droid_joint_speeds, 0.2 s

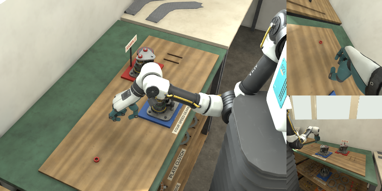R joints 14 -3 101 6 -78 -14, 510 -190 110, 0 0 -100, 97 24 0, 16, tips 17 25 106, 17 69 108, 6 43 74, -10 40 66, -21 39 59. Torso joints 400. Camera 420 648 1074, 2 -71 -70, -100 -3 1

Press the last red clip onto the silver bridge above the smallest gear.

[0.52, -0.17, -0.99, 0.35, 0.27, -0.81, 0.83, 0.000, 0.000, 0.000, 0.000, 0.000, 0.000, 0.000, 0.000, 0.000, 0.000, 0.000, 0.000, 0.000, 0.000, 0.000, 0.000]
